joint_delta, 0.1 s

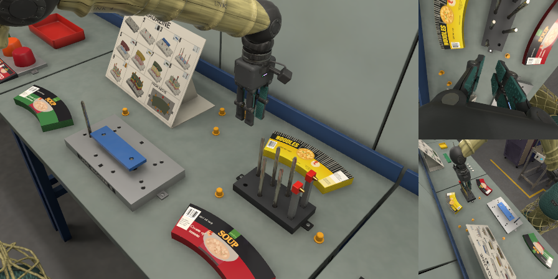R joints 141 23 13 82 -30 -64 -90, 841 -362 226, -1 0 -100, -98 -18 1, 26. Torso joints 605. Base. Camera 341 -927 784, 42 63 -65, 83 -55 1

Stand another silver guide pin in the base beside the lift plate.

R471506496485492520490500 B500500500
